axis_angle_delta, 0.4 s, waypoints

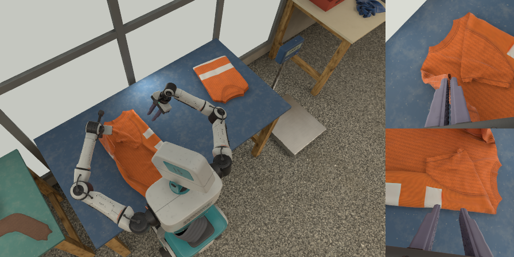R 587 -151 146, 18 44 -88, 98 2 21, 36. L 637 125 178, 37 -23 -90, -64 -77 -6, 4. Base. Camera -298 249 1684, 38 -31 -87, -60 -80 3

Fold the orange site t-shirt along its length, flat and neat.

left position: 0.1 -4.3 -0.9; rotation: -0.15 -0.21 -0.97 7.0; gripper: 0.6
